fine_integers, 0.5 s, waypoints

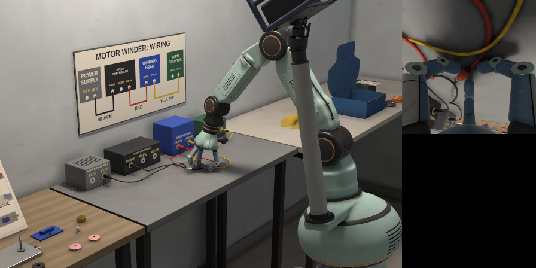R 459 74 809, 19 19 -96, -74 68 -1, 30, tips 0 -23 133, 20 11 133, -20 12 132. Base. Camera -852 1686 1616, 60 -74 -31, -78 -63 0
45907,7393,80857,-11644,26425,1370,3008,0,-2293,13284,2034,1142,13296,-1956,1184,13241,0,0,0

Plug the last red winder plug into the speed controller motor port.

45944,7408,80058,-11652,26415,1359,2307,0,-1693,13284,1656,893,13306,-1556,884,13241,2,-12,-1
